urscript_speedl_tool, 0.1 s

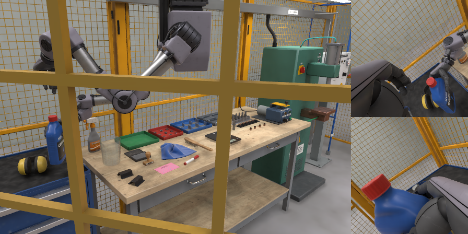R -571 465 1199, 11 37 -92, -99 -1 -13, 51, tips 15 13 124, 23 79 126, 5 79 125, -14 79 122, -35 78 109. L -494 214 1057, -10 99 6, 65 11 -75, 49, tips 15 -15 124, 23 -78 125, 5 -79 125, -11 -40 66, -27 -38 59. Base. Camera 731, 0 30 95, 100 -1 0

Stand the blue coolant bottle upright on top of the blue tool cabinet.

speedl(in_tool([-0.156, -0.060, -0.044, 0.00, 0.00, 0.00]), a=5) # right
rq_move(159) # right
set_thumb([0.000, 0.000, 0.000]) # right
set_index([0.000, 0.000, 0.000]) # right
set_middle([0.000, 0.000, 0.000]) # right
set_ring([0.000, 0.000, 0.000]) # right
set_little([0.000, 0.000, 0.000]) # right
speedl(in_tool([0.000, 0.000, 0.000, 0.00, 0.00, 0.00]), a=5) # left
rq_move(126) # left
set_thumb([0.000, 0.000, 0.000]) # left
set_index([0.000, 0.000, 0.000]) # left
set_middle([0.000, 0.000, 0.000]) # left
set_ring([0.000, 0.000, 0.000]) # left
set_little([0.000, 0.000, 0.000]) # left
set_base([0.000, 0.000, 0.00])
